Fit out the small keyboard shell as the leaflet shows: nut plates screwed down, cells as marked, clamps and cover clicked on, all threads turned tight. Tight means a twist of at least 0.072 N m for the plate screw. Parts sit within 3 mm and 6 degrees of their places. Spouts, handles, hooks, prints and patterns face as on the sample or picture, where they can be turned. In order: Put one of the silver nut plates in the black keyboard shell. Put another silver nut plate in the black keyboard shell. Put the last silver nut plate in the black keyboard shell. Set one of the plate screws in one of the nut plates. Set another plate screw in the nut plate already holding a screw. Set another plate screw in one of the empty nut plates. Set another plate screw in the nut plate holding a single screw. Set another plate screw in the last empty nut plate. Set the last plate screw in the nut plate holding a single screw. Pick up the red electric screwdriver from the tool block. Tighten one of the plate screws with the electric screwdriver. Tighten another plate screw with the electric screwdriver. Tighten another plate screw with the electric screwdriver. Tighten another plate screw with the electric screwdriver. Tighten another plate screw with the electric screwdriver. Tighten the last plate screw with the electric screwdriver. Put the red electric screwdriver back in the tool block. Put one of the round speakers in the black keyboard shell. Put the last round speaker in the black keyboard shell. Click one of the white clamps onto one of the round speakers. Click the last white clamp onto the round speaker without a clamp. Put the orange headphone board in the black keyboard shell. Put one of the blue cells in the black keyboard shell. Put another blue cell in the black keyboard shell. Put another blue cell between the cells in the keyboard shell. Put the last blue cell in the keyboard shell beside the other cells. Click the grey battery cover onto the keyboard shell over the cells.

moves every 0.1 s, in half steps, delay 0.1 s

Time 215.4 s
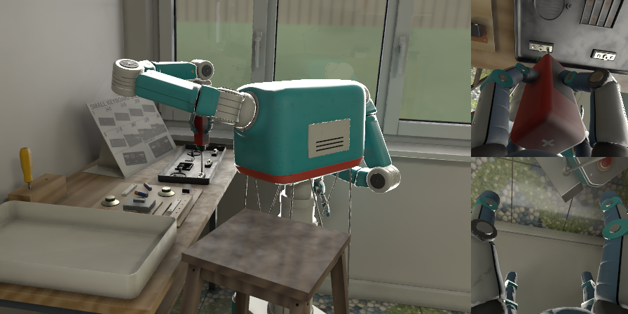C516 R585682683500600496430503572126t500427623i572500623m500572623r428500623e636629633 L469591647501600501429500570035t500523622i525500622m500475622r477500622e416540598

Li455497462m498547459r545497462
Li455497462m498547459r545497462
Li455497462m498547459r545497462
Li455497462m498547459r545497462
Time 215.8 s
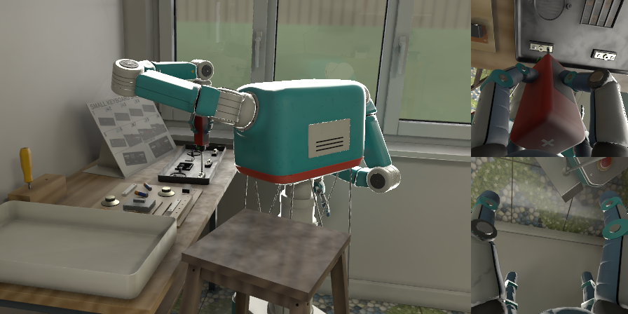C516 R585682683500600496430503572126t500427623i572500623m500572623r428500623e636629633 L469591647501600501429500570035t500523622i525500622m500475622r477500622e416540598

L500510498i455497462m498547459r545497462
Li455497462m498547459r545497462
Li455497462m498547460r545497462
Li455497462m498547460r545497462
Li455497462m498547460r545497462
Li455497462m498547459r545497462
Li455497462m498547459r545497462
Li455497462m498547460r545497462
L500508498498502500500i455497462m498547460r545497462
L500506498498498500500i455497462m498547460r545497462
L500502498500494500500i455497462m498547459r545497462
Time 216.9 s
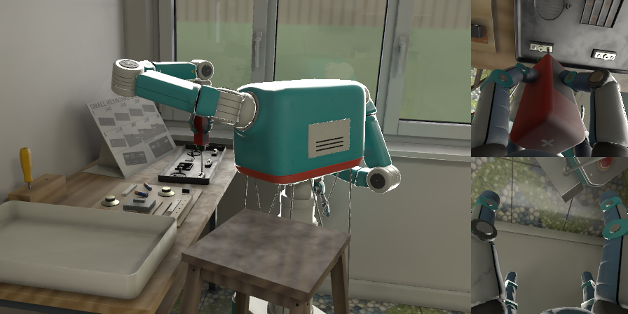C516 R585682683500600496430503572126t500427623i572500623m500572623r428500623e636629633 L469591647501600501429500570035t500523622i525500622m500475622r477500622e416540598

L500500498500492500500i455497462m498547459r545497462
L500496498498492500500i455497462m498547459r545497462
L500492498498494500500i455497462m498547459r545497462
L500484500i455497462m498547458r545497462
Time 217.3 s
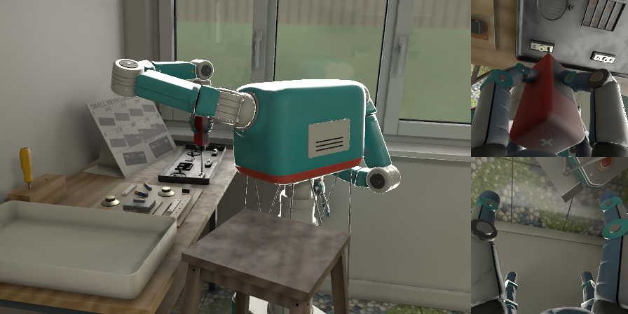C516 R585682683500600496430503572126t500427623i572500623m500572623r428500623e636629633 L469590647501600500425501566035t500523622i525500622m500475622r477500622e416539598

L502476500500500502500i455497462m498547458r545497462
L503470506500504502500i455497462m498547458r545497461
L504466522500514502500i455497462m498547459r545497462
L506468548500516502500i455497462m498547458r545497461
